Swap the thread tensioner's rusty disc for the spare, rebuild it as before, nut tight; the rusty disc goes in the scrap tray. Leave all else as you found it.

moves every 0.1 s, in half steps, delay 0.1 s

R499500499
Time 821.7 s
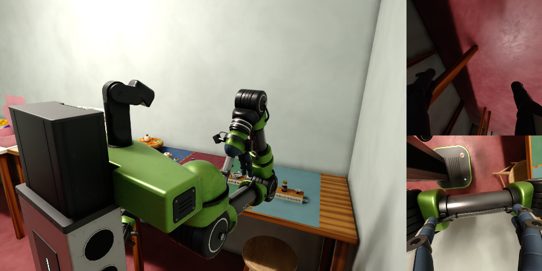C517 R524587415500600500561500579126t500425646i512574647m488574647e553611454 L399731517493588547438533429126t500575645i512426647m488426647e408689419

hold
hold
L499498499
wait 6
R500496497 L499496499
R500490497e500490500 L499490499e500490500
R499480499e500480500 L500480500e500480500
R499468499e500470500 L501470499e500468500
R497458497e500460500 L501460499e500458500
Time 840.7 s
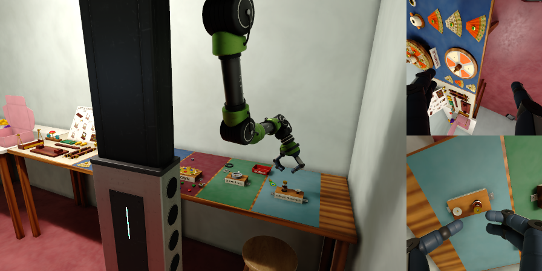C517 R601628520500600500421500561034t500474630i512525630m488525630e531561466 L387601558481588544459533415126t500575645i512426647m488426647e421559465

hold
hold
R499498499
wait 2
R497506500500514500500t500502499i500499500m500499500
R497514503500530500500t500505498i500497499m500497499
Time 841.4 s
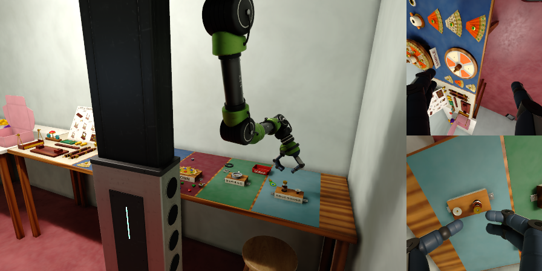C517 R601628520500600500421500561034t500474630i512525630m488525630e531561466 L387601558481588544459533415126t500575645i512426647m488426647e421559465

R499520504500542500500t500502499i500499500m500499500
R500522506499544501500t500504498i500496499m500496499
R500522506500546500500t500498501i500500501m500500501
R499522504500546500500
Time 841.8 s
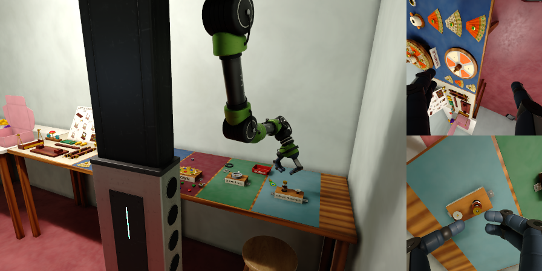C517 R601632521500600500436500576029t500477628i512523630m488523630e535560470 L387601558481588544459533415126t500575645i512426647m488426647e421559465

R497522503500546500500
R497522503500544500500t500499501
R497522503500544500500
R499522501500546500500
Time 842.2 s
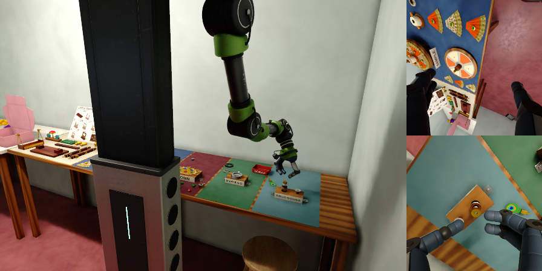C517 R601636522500600500459500591030t500476629i512523631m488523631e539558475 L387601558481588544459533415126t500575645i512426647m488426647e421559465

R500522500499546501500
R499522499500546500500
R500520497500544500500
R499520496500546500500
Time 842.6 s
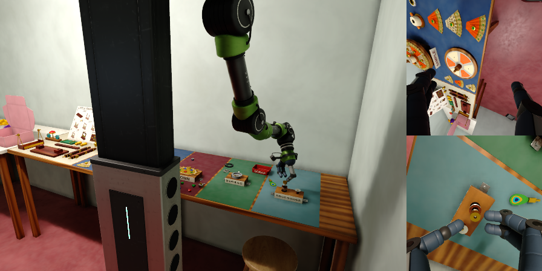C517 R601641522500600500489500599030t500476630i512523631m488523631e545555480 L387601558481588544459533415126t500575645i512426647m488426647e421559465

R499514499500564500500
R496510499500586500500
R499504499500602500500
R499502499500608500500
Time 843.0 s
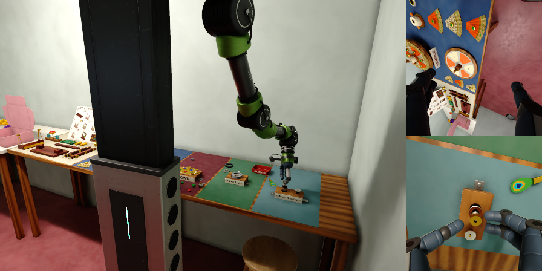C517 R601643522500600500523500597030t500476630i512523631m488523631e550552483 L387601558481588544459533415126t500575645i512426647m488426647e421559465

R499502499500608500500
R499502499500610500500
R499504499500610500500
R499504499501610501500
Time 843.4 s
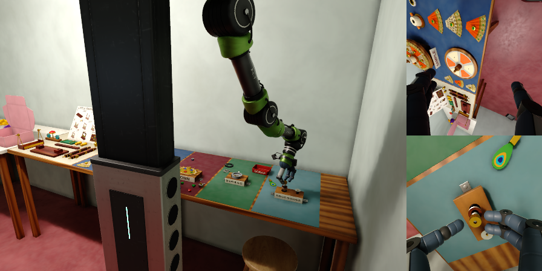C517 R601644523500600500578500563030t500476630i512523631m488523631e556550483 L387601558481588544459533415126t500575645i512426647m488426647e421559465

R496502499501610501500
R496502499500610500500
R497502500500610500500
R499504499500604500500
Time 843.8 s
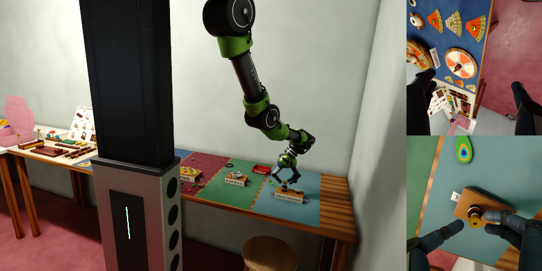C517 R601645523500600499600500500030t500476630i512523631m488523631e555552477 L387601558481588544459533415126t500575645i512426647m488426647e421559465

R499502499501582501500
R499500499501554499500
R499498499501528499500
hold
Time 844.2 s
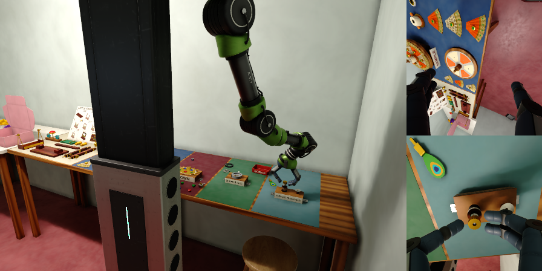C517 R601646523500600499585500448030t500476630i512523631m488523631e549556470 L387601558481588544459533415126t500575645i512426647m488426647e421559465

hold
hold
R497498500
R499498501500506500500
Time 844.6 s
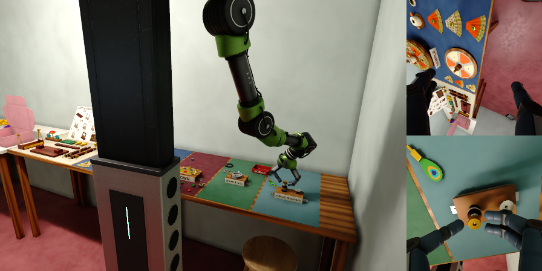C517 R601646523500600500584500446030t500476630i512523631m488523631e549557470 L387601558481588544459533415126t500575645i512426647m488426647e421559465

R499500501500546500500
R500500500500590500500t500504500i500495500m500495500
R499500499500622500500t500512500i500488500m500488500
R499498499501626499500t500504498i500497499m500497499
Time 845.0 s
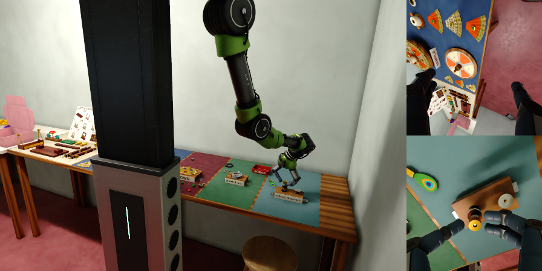C517 R601646523500600499562499421027t500477630i512521631m488521631e545558468 L388601558481588544459533415126t500575645i512426647m488426647e421559465

R497498500501590499500t500502500i500497500m500497500
Rt500501499i500499499m500499499
R500498500501514499500t500508497i500493498m500493498
Rt500511495i500492497m500492497
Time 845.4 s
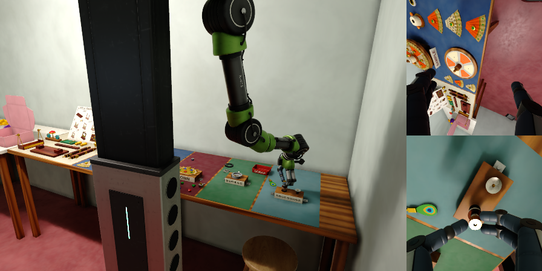C517 R601646523500600500517500401014t500484628i512515630m488515630e536561462 L387601558481588544459533415126t500575645i512426647m488426647e421559465

Rt500501501i500496500m500496500
Rt500499501i500500501m500501501
Rt500505498i500496499m500497499
Rt500512492i500491495m500492495
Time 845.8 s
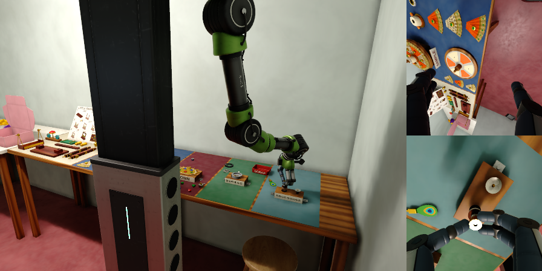C517 R601646523500600500517500401010t500485629i512513630m488512630e535561462 L387601558481588544459533415126t500575645i512426647m488426647e421559465

Rt500515490i500489494m500490494
R499500499500494500500
R497498497500456500500i500490495m500490496
R499498496500412500500t500513492
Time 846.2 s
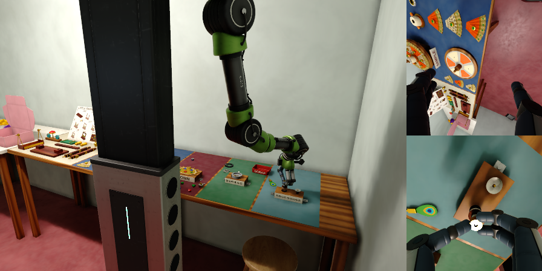C517 R601646523500600500519500402006t500488627i512512629m488511629e536561462 L387602559481588544459533415126t500575645i512426647m488426647e421559465

R499498496500380500500
R499498496501368501500
R499498496501366501500
R500496497500364503500
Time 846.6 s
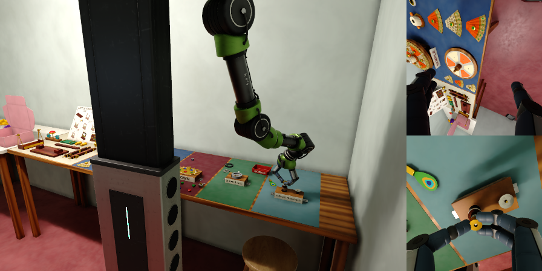C517 R601646523501600499578499437006t500487627i512511629m488510629e545558468 L387602558481588544459533415126t500575645i512426647m488426647e421559465

R500496497500364503500
R500498497500364503500
R500498497500366503500
R500496497499366501500
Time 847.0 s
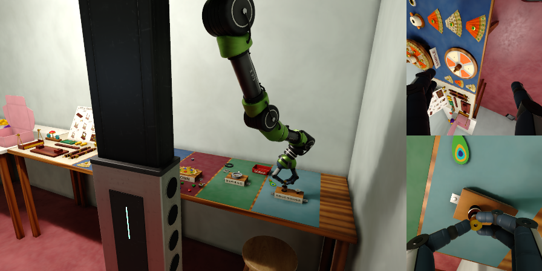C517 R601646523501600501599499513006t500487627i512511629m488510629e555552477 L387601558481588544459533415126t500575645i512426647m488426647e421559465

R500496497499364501500
R501496499497364500500
R501496499497364500500
R500498500497364500500
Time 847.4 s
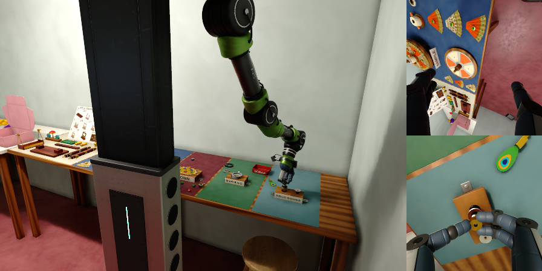C517 R601646522501600501559499581006t500487627i512511629m488510629e555549484 L387601558481588544459533415126t500575645i512426647m488426647e421559465

R500498500497364500500
R500498500497364500500
R500498500499364499500
R500498500499364499500
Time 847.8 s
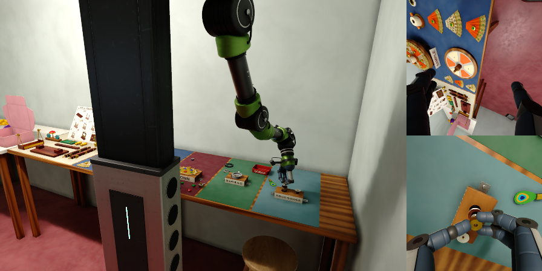C517 R601646522500600501481499598006t500488627i512511629m488510629e547554482 L387601558481588544459533415126t500575645i512426647m488426647e421559465

R499498501499364499500
R497498500499364499500
R497498500500364497500
R497498500500366497500
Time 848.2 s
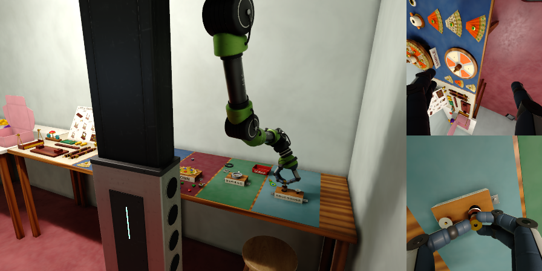C517 R601646523499600500416499554006t500487627i512511629m488510629e536560472 L387601558481588544459533415126t500575645i512426647m488426647e421559465

R497498500500372497500
R496498499501380499500t500512493m500492495
R496498499501398499500t500506497i500495498m500496498
R496498499503422497500t500500499i500500501m500500501
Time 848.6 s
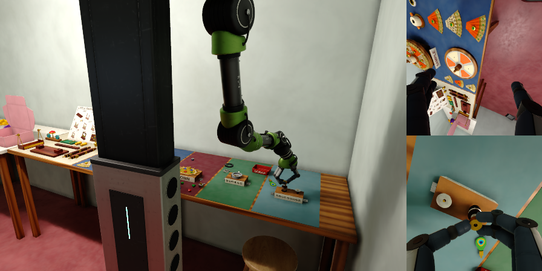C517 R601646523498600499402498481006t500487627i512511629m488510629e529562462 L388601558481588544459533415126t500575645i512426647m488426647e421559465

R497498497503450497500t500499500i500502500m500502500
Rt500498500i500503500m500503500
Rt500497499i500504499m500504499
Rt500495500i500506500m500508500
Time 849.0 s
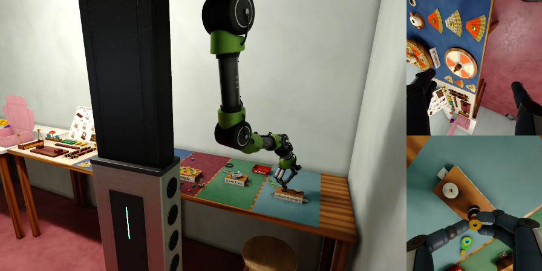C517 R601646523500600500411500454011t500484628i512513630m488512630e526563458 L387601558481588544459533415126t500575645i512426647m488426647e421559465

Rt500494501m500508501
R500498500i500504501m500505501
R500498500500522500500t500499501
R500498500500556500500
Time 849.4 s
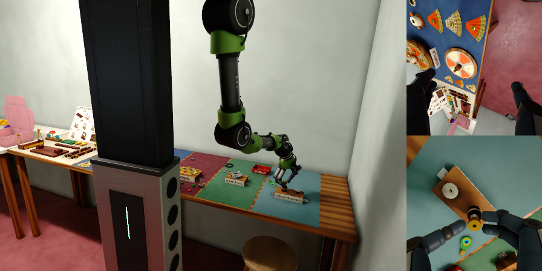C517 R601646523500600500410500456024t500478629i512519630m488519630e526563458 L387601558481588544459533415126t500575645i512426647m488426647e421559465

R499498499500586500500
R499498499499608499500
R501498499500620497500
R501496499500626497500
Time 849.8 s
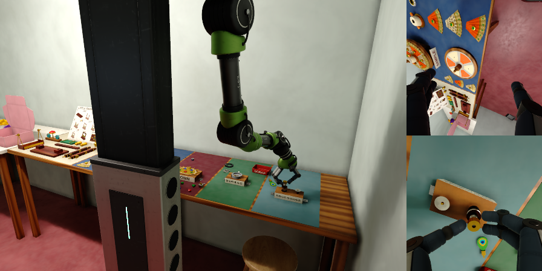C517 R601646523499600500400499504023t500479629i512519630m488519630e528562462 L387601558481588544459533415126t500575645i512426647m488426647e421559465

R501498499500628497500
R499498499499628499500
R499498499500630500500
R499496499499630501500
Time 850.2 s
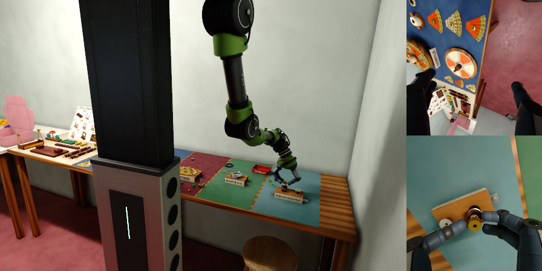C517 R601646523500600501432500573023t500479629i512519630m488519630e536559472 L387601558481588544459533415126t500575645i512426647m488426647e421559465

R499496499499630501500
R499496499499628501500
R497498497499628501500
R497498497501628501500
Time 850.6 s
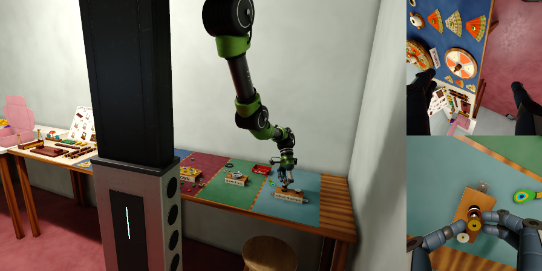C517 R601646523501600500504500600023t500479629i512519630m488519630e547554482 L387601558481588544459533415126t500575645i512426647m488426647e421559465

R497498497501628501500
R499498499500628500500
R499498499499628501500
R499496499499628501500
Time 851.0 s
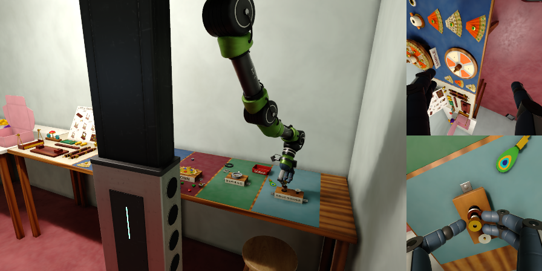C517 R601646523501600500579499561023t500479629i512519630m488519630e557549484 L387601558481588544459533415126t500575645i512426647m488426647e421559465

R499496499501628501500
R497498497501628501500
R497498500503628500500
R497498500501628501500
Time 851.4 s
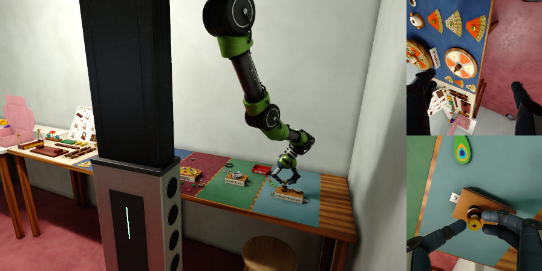C517 R601646523501600500600499497023t500479629i512519630m488519630e556551478 L388601558481588544459533415126t500575645i512426647m488426647e421559465

R497498500500628500500
R499498499500630500500
R497498500501630499500
R499498499501628499500
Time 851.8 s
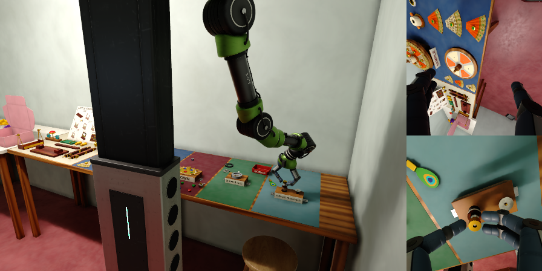C517 R601646523500600499561499421023t500479629i512519630m488519630e544559467 L387601558481588544459533415126t500575645i512426647m488426647e421559465

R499498499501628499500
R499498499501628499500
R499498499501626499500t500504500i500495500m500496500
R499498499501618499500
